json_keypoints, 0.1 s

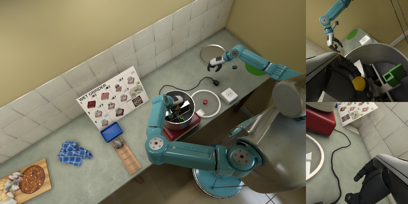R 550 -233 137, 0 0 -100, 71 70 0, 20, tips 15 23 124, 15 71 126, 6 43 75. L 446 180 221, 0 -1 -100, -6 100 -1, 41, tips 23 -19 124, 21 -73 125, 4 -76 125. Base. Camera 89 522 1289, 40 -21 -89, -57 -82 -7
{"right": {"points": [549.4, -233.0, 257.3, 535.6, -246.8, 137.3, 563.7, -218.9, 137.4], "thumb": [14.8, 22.8, 124.4], "index": [15.5, 71.3, 125.6], "middle": [6.1, 43.4, 74.6]}, "left": {"points": [446.4, 180.8, 341.4, 444.2, 210.3, 221.2, 448.1, 149.4, 221.7], "thumb": [22.6, -18.7, 124.2], "index": [21.3, -73.5, 124.8], "middle": [3.7, -75.9, 124.9]}, "base": [0.0, 0.0, 0.000]}

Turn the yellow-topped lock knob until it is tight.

{"right": {"points": [549.6, -233.0, 257.2, 535.7, -246.9, 137.2, 563.9, -219.0, 137.2], "thumb": [14.9, 22.6, 124.4], "index": [15.4, 71.7, 125.5], "middle": [6.1, 43.2, 74.1]}, "left": {"points": [447.3, 181.1, 341.4, 444.9, 215.5, 221.1, 449.5, 145.0, 221.6], "thumb": [12.6, -11.7, 124.2], "index": [21.3, -78.0, 124.7], "middle": [3.8, -78.9, 124.9]}, "base": [-0.1, 0.2, 0.000]}
